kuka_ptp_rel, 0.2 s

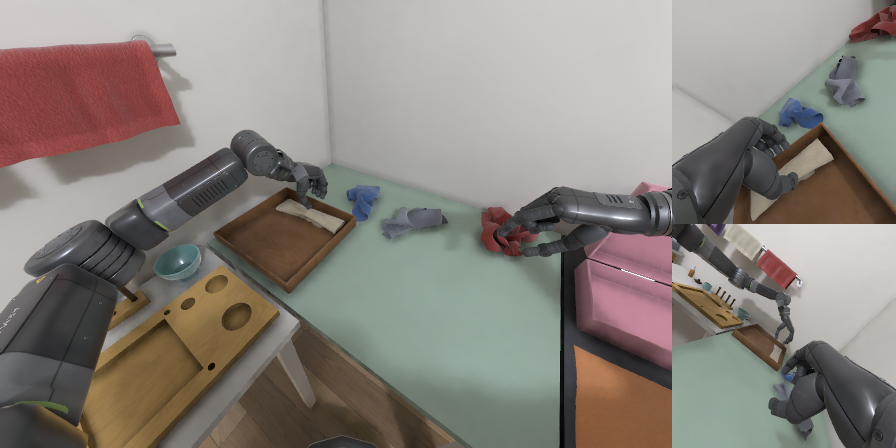R joints 60 58 -24 97 121 -74 -45, 497 -229 971, 13 48 -87, 22 84 50, 25, tips 15 19 124, 15 75 125, 6 43 74, -10 40 66, -22 39 59. L joints 90 43 -67 85 72 -61 13, 658 189 902, 12 -6 -99, -88 46 -13, 36, tips 15 -21 124, 21 -72 125, 4 -72 125, -13 -73 122, -27 -74 109. Torso joints 174. Base. Head 12 32. Camera 172 17 1262, 73 17 -66, 20 -98 -4

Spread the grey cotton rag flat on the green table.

R: PTP_REL {A1 0.00, A2 -0.02, A3 -0.01, A4 -0.06, A5 0.00, A6 -0.02, A7 -0.03}
R: GRIP(24.8)
L: PTP_REL {A1 0.18, A2 -1.43, A3 -0.03, A4 -0.72, A5 -0.17, A6 -0.12, A7 -0.20}
L: GRIP(36.0)
SET_base({forward 0.0, left 0.9, turn_left 1.00})
